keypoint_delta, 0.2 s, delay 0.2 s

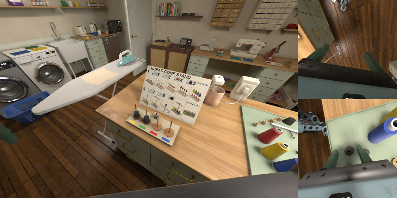R 589 481 7, -43 87 24, 51 2 86, 58. L -415 254 93, 1 100 0, -86 0 -51, 110. Base. Camera 565, 0 67 74, 100 0 0

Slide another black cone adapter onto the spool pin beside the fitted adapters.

R501503499501500498500501498 L500500500
